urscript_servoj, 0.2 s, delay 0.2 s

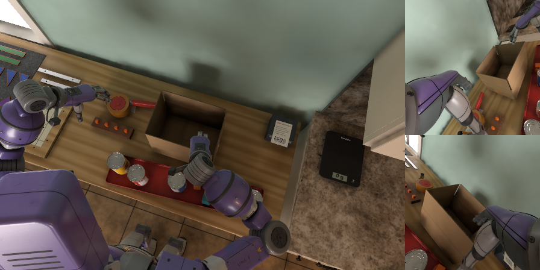R joints 64 48 -52 130 48 -90 51, 417 -117 284, 0 0 -100, 97 26 0, 96, tips 15 -12 123, 21 106 124, 4 106 125, -13 107 122. L joints 56 54 -16 112 75 -94 4, 444 262 369, -1 -1 -100, -85 53 0, 96, tips 16 12 123, 21 -106 124, 4 -107 126, -13 -107 122. Torso joints 535. Base. Camera 165 -210 1219, 33 9 -94, 29 -96 1
servoj([1.1190, 0.8291, -0.9040, 2.2686, 0.8457, -1.5792, 0.8942]) # right
rq_move(0) # right
set_thumb([0.015, -0.012, 0.123]) # right
set_index([0.021, 0.106, 0.124]) # right
set_middle([0.004, 0.106, 0.125]) # right
set_ring([-0.013, 0.107, 0.122]) # right
servoj([0.9716, 0.9479, -0.2802, 1.9563, 1.3072, -1.6471, 0.0742]) # left
rq_move(0) # left
set_thumb([0.016, 0.012, 0.123]) # left
set_index([0.021, -0.106, 0.124]) # left
set_middle([0.004, -0.107, 0.126]) # left
set_ring([-0.013, -0.107, 0.122]) # left
set_torso([0.535])
set_base([0.000, 0.000, 0.0000])

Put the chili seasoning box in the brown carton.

servoj([1.1204, 0.8235, -0.9066, 2.2529, 0.8443, -1.5737, 0.8861]) # right
set_middle([0.004, 0.107, 0.126]) # right
servoj([0.9785, 0.9399, -0.2889, 1.9407, 1.2999, -1.6456, 0.0657]) # left
set_thumb([0.015, 0.012, 0.123]) # left
set_base([-0.076, -0.007, -0.0272])
